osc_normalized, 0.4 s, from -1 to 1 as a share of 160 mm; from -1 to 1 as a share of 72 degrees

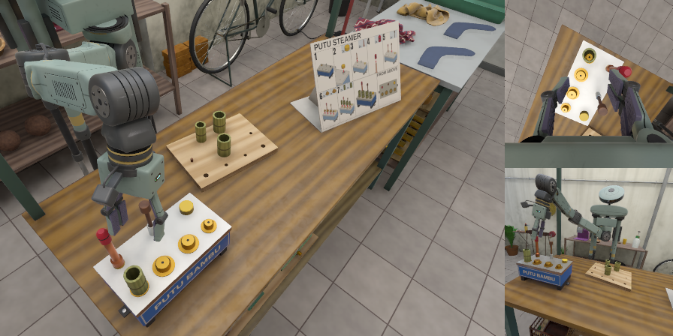R 801 -328 271, 11 -22 -97, -90 -44 0, 66. Base. Camera 1125 -448 781, -39 54 -75, 76 65 7

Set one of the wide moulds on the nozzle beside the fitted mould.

[-0.225, 0.511, -0.015, -0.011, -0.007, 0.180, -0.09, 0.000, 0.000, 0.000]
